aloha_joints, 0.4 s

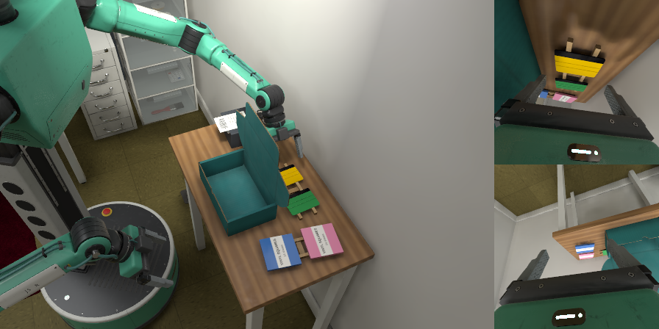R joints -11 56 -8 135 41 -64 17, 452 -301 156, 55 25 -79, -42 91 -1, 110. L joints 52 35 -65 79 71 -52 -20, 710 146 79, 33 -46 -82, 81 58 0, 110. Torso joints 738. Base. Camera 719 -716 1065, -10 64 -76, 99 16 1
[0.903, 0.603, -1.140, 1.384, 1.232, -0.904, -0.341, 1.00, -0.199, 0.975, -0.140, 2.358, 0.714, -1.114, 0.303, 1.00, 0.738, 0.000, 0.000, 0.000]

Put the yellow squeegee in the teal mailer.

[0.881, 0.550, -1.147, 1.301, 1.230, -0.865, -0.393, 1.00, -0.199, 0.975, -0.140, 2.357, 0.714, -1.114, 0.302, 1.00, 0.738, 0.000, 0.000, 0.000]
